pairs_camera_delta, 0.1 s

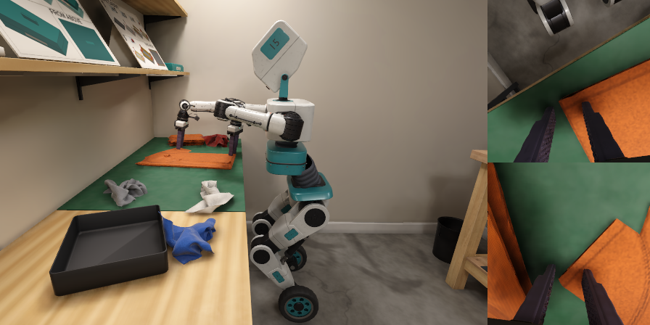R -401 -101 1682, -19 93 31, -7 30 -95, 39. L -66 -57 1574, -14 93 34, -36 27 -89, 40. Base. Camera 443, 2 -95 -31

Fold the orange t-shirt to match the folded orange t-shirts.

R: position x=-1 y=+4 z=-2 grip=-8 | L: position x=-2 y=+4 z=-2 rotation rx=+0.0 ry=+0.0 rz=+0.0 grip=-9 | base forward=+0 left=+0 turn_left=+0.0
